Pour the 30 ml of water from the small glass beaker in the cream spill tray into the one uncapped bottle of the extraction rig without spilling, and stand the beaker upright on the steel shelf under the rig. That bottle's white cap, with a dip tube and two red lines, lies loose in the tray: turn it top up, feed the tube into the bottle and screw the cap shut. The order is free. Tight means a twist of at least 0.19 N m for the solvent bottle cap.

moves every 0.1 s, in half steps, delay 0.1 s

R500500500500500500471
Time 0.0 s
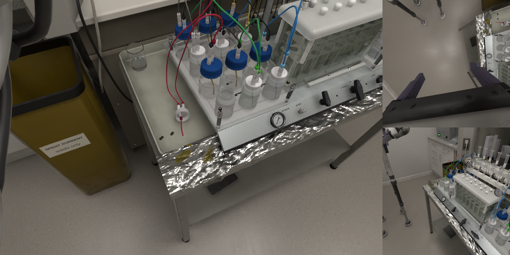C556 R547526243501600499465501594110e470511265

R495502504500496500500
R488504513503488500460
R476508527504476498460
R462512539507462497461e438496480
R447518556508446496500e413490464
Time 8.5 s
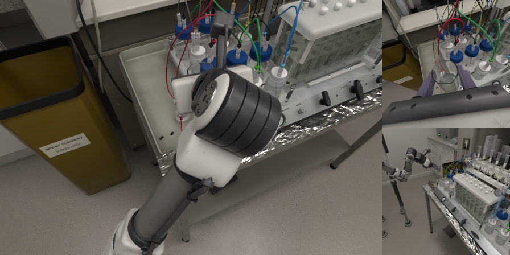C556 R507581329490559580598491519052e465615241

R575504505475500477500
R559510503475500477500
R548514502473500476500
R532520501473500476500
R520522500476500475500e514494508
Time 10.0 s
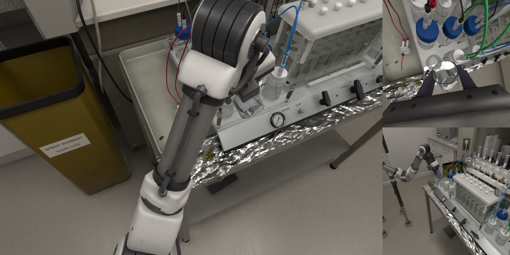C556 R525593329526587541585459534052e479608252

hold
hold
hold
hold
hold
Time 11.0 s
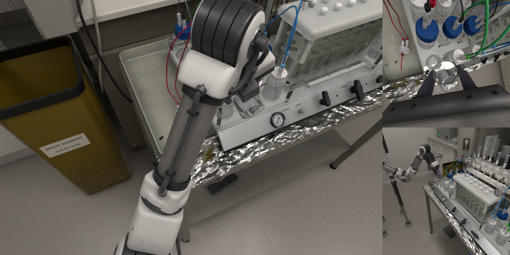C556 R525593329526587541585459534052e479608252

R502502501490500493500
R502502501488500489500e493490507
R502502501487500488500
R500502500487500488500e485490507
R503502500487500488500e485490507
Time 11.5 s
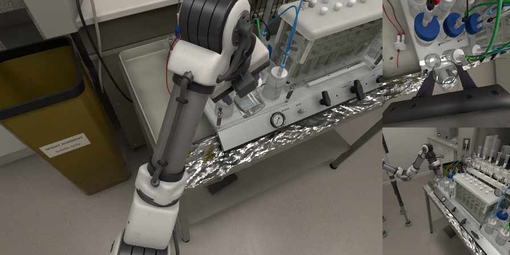C556 R526593329534589532581455538052e478606254

R500500500488500489500
R499500502488500489500e486492505
R500502500490500490500
R499502502491500491500e483492503
R500500500493500493500
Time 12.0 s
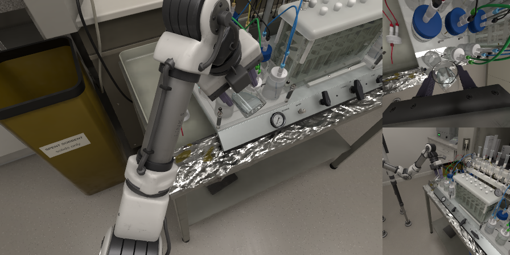C556 R526594329542588524577452543052e475604255

R500500500495500494500e482492501
R501500498495500494500e484492501
R500500500496500495500e483492503
R500500500495500496500e486492502
R500500500495500496500e488492503
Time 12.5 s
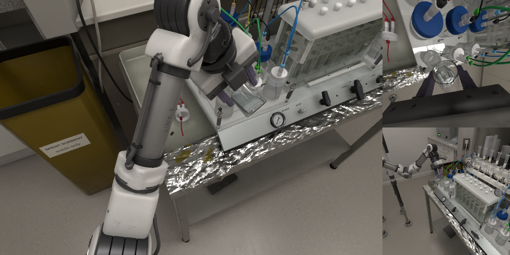C556 R526594329546587520574450545052e471602255

R499498502495500496500e487492501
R497498500496500495500e487494501
Re484494501
R500500500497500498500
R500500500497500498500e486492502
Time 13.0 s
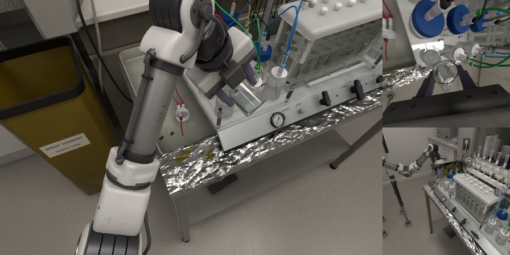C556 R526593330548586517573450547052e468600256

R501500498497500498500e484492501
R498500499498500496500e483492500
R500500500498500496500e487492501
R500498500495500496500e487490501
Re488490503
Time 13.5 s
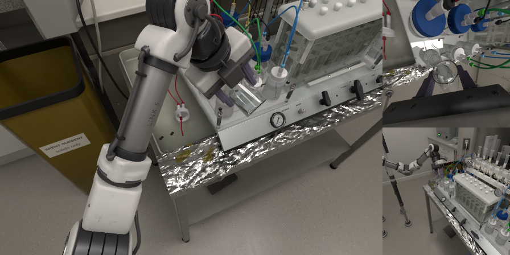C556 R526594330550585515571449548052e464599256

R500498500497502498500
R499500502498500496500e486492499
R500500500496500495500e484490498
Re483490500
R500500500495500496500
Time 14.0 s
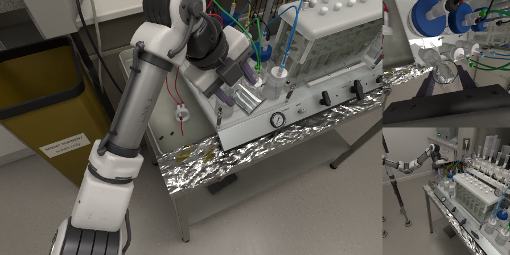C556 R526593330553584512570449550052e461596256

R500500500495500496500e487490501
Re486490499
R497498500498500496500
R500500500496500495500
R500500500495500496500
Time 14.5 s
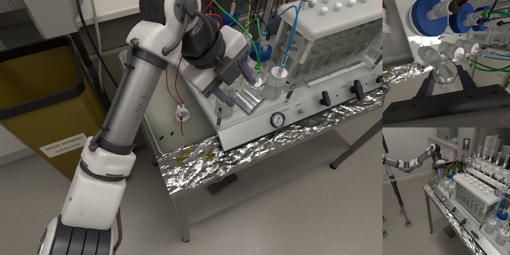C556 R525593330555583510569448551052e458594256

R500500500497500498500
R500498500497500498500
R500498500496500495500
R500498500496500495500
R499500502495500496500
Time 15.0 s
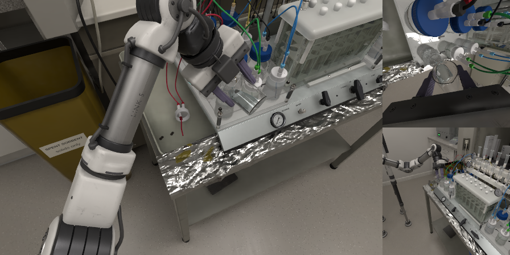C556 R526593330558581507567448553052e459594257

R500498500495500496500
R500498500495500496500
R500498500496500495500
R500498500496500495500
R500498500495500496500
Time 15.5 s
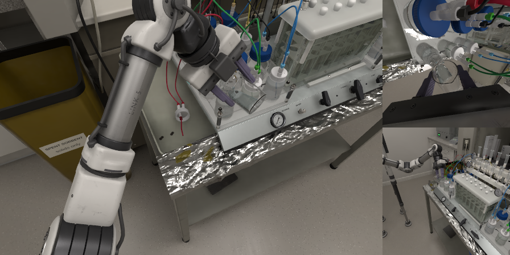C556 R525593330561579504565447555052e459594257

R500498500495500496500
R500498500496500495500
R500500500496500495500
R499500502495500496500
R499498502494500495500
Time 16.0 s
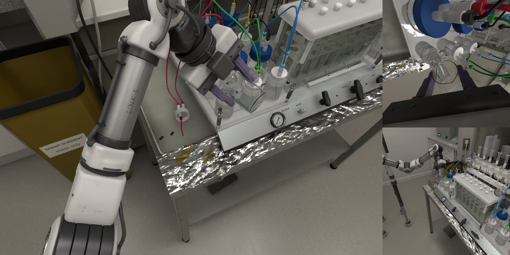C556 R525593330564577500563447557052e460594257

R499498502495500494500
R500498500495500494500
R500498500494500495500
R500498500494500495500
R497498500495500494500
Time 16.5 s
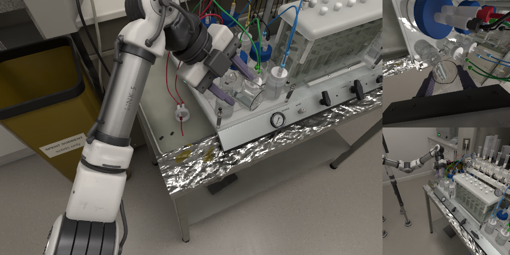C556 R525592330567574497561447560052e460594258

R497498500495500494500
R499498502493500493500
R500498500492500494500
R500498500494500495500
R500498500496500495500
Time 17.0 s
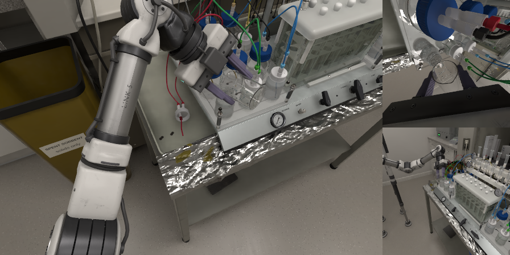C556 R525592330571570493558448563052e461594258

R500498500496500495500
hold
R499500502
hold
hold
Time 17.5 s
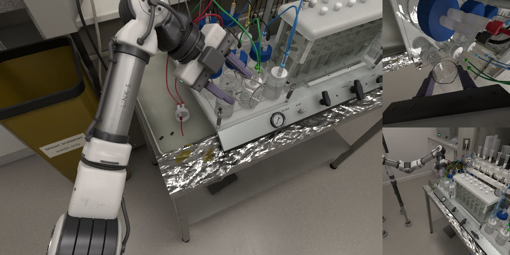C556 R525592330573568491556448564052e461594258

hold
hold
hold
hold
hold
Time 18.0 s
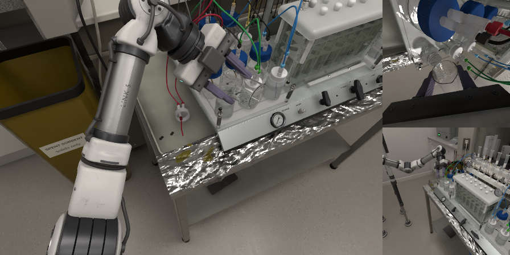C556 R525592330573568491556448564052e461594258

hold
hold
hold
hold
hold
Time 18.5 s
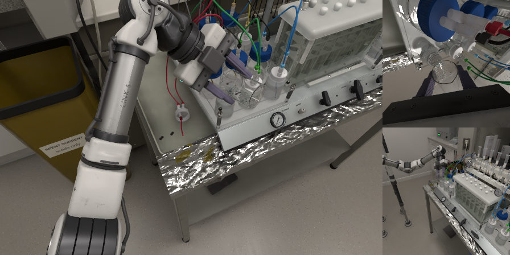C556 R525592330573568491556448564052e461594258

hold
hold
hold
hold
hold
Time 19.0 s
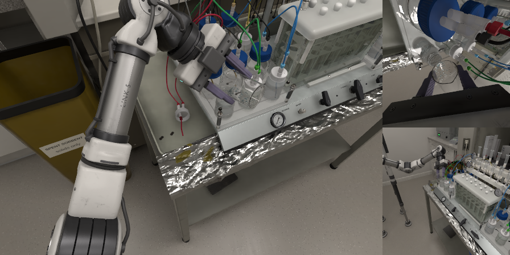C556 R525592330573568491556448564052e461594258

hold
hold
hold
hold
hold
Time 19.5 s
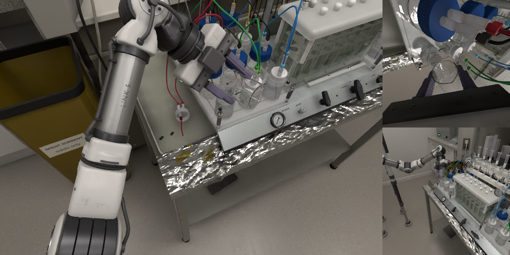C556 R525592330573568491556448564052e461594258

hold
hold
hold
hold
hold
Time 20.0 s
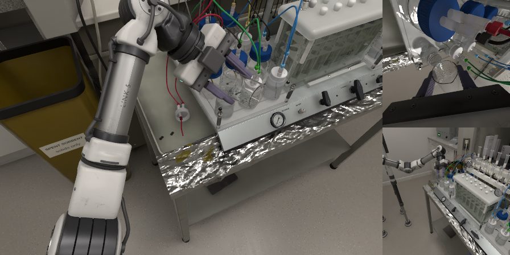C556 R525592330573568491556448564052e461594258

hold
hold
hold
hold
hold
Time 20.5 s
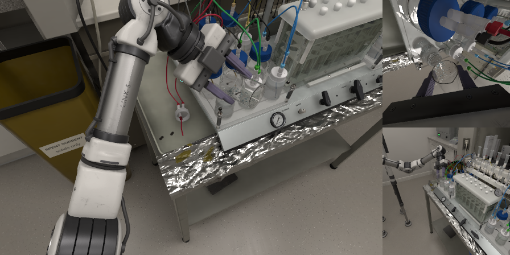C556 R525592330573568491556448564052e461594258

hold
hold
hold
hold
hold
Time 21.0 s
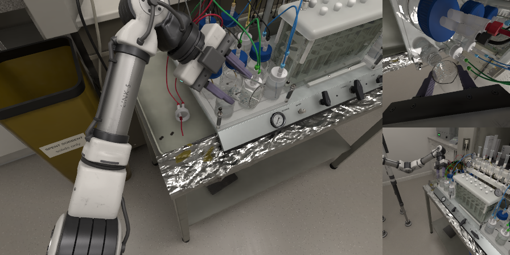C556 R525592330573568491556448564052e461594258

hold
hold
hold
hold
hold
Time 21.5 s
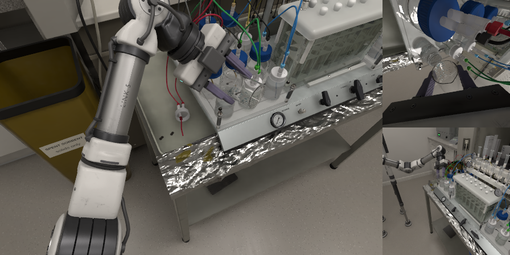C556 R525592330573568491556448564052e461594258

hold
hold
hold
hold
hold
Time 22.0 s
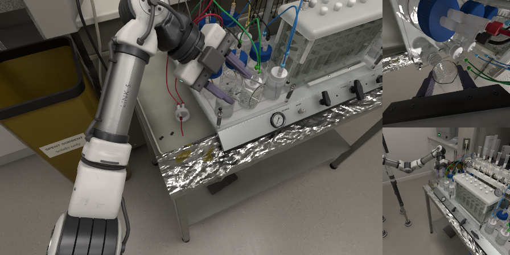C556 R525592330573568491556448564052e461594258

hold
hold
hold
hold
hold
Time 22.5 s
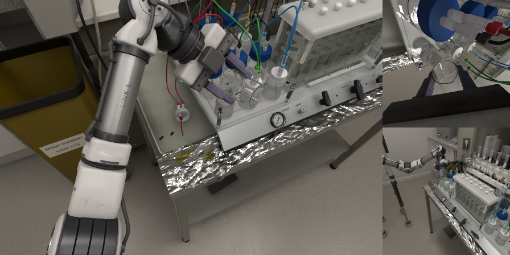C556 R525592330573568491556448564052e461594258

hold
hold
hold
hold
hold
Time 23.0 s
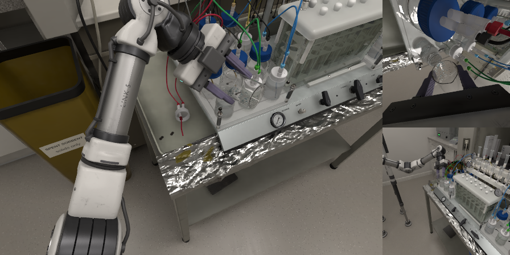C556 R525592330573568491556448564052e461594258

hold
hold
hold
hold
hold
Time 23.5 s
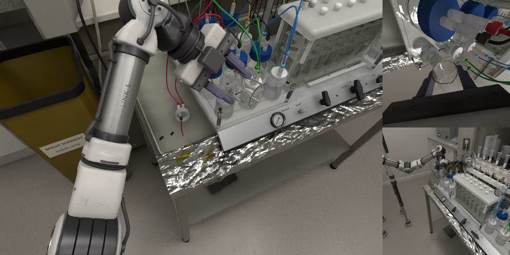C556 R525592330573568491556448564052e461594258

hold
hold
hold
hold
hold
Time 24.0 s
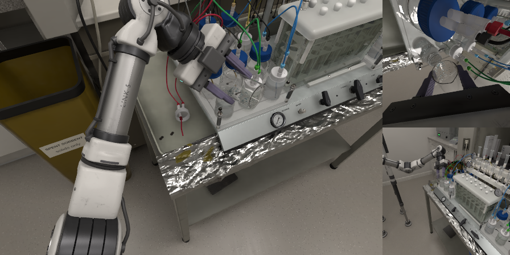C556 R525592330573568491556448564052e461594258

hold
hold
hold
hold
hold
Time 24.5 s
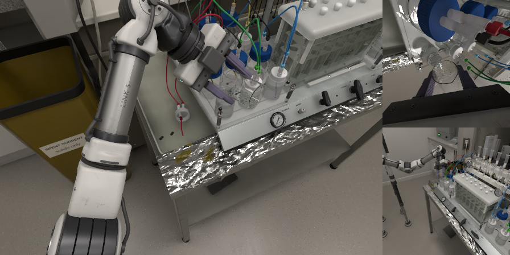C556 R525592330573568491556448564052e461594258

hold
hold
hold
hold
hold
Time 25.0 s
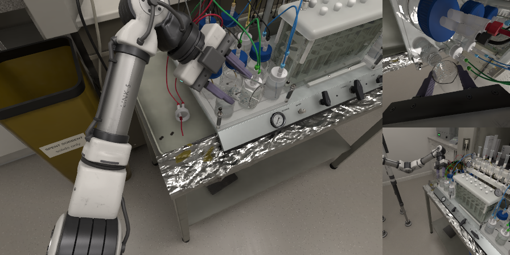C556 R525592330573568491556448564052e461594258

hold
hold
hold
hold
hold
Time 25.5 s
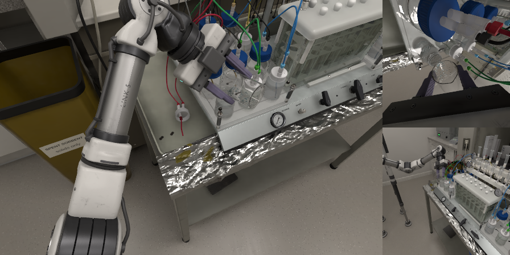C556 R525592330573568491556448564052e461594258

hold
hold
R501500498503500502500
R501502498507500507500
R501502498513500512500
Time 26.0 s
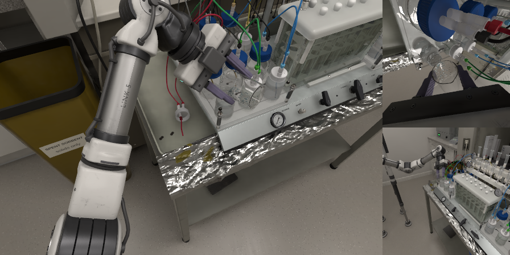C556 R525592330572569492557447563052e461594258

R503502500519502519500e487494498
R504502498525500523500
R501500498532500531500
R502498497539500535500
R501494498541500539500
